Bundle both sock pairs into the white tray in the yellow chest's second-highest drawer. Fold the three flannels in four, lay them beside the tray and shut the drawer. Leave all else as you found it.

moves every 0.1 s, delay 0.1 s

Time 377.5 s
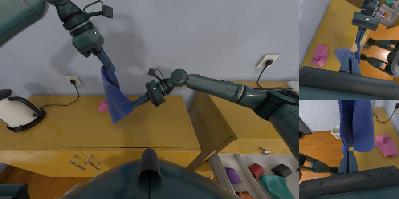C543 R483581326416552481476497597003e596554301 L468544334535593508525499403004e392524289 E500543

R510499500502502496500 L500503499496483500500
R511498500502502495500 L500503499496484500500
R511497501502503494500 L501503499496484499500e498496497
R511496502503503494500 L501504499496483499500
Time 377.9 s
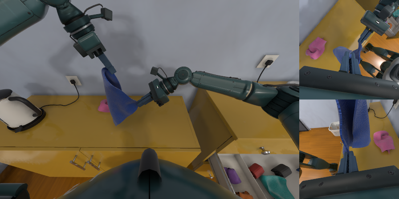C543 R488580326419557485479496598003e599550300 L468546334532594512548495412004e392524288 E500543

R512497502503503493500 L501504499495482498500
R513496502503504493500 L502504499495482498500
R512495502503504493500 L502505500496482498500
R511496501503503493500 L501504499496484499500
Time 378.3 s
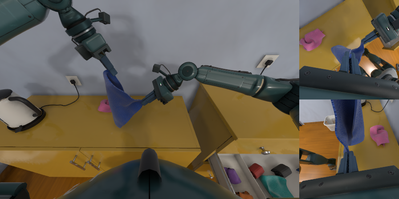C543 R493579327425565491483494598003e602544299 L468547333531594514568488428004e391523288 E500543

R507497501502502495500 L500502499497489499500
hold
hold
hold
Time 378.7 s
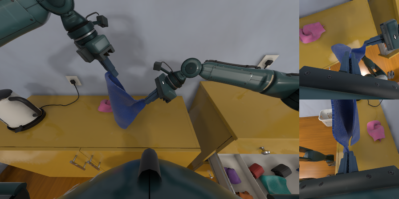C543 R496578327429571495486492599003e603540298 L469548333530594516579485440004e391523287 E500543

hold
R505499501502501497500 L501502500499493499500
R510497501503503494500 L501504500497486499500
R513495501503504493500 L501505499496482498500
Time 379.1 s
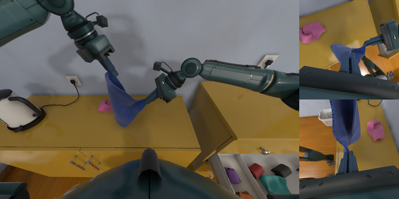C543 R497577327431572497486491599003e604538298 L469549333530594516582483446004e391523287 E500543

R513495501503504493500 L502504499496482498500e500497499
R512495502503503493500 L501504499496482498500e500495498
R512495502503503492500e502484497 L501504499495482498500e500496499
R512495502503504492500e502484496 L501505499495483498500e500498500
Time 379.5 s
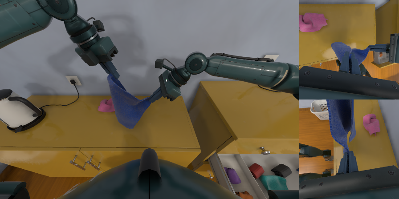C543 R502576328438578503490488599003e605534296 L469551333528594518592479467004e391522287 E500543

R512495501503504493500e502485496 L501505499496483498500
R513496501503503493500e503490496 L501505499496482498500
R513495502503503493500e501490497 L501504499496482498500
R512494502504504493500 L502504499496483499500
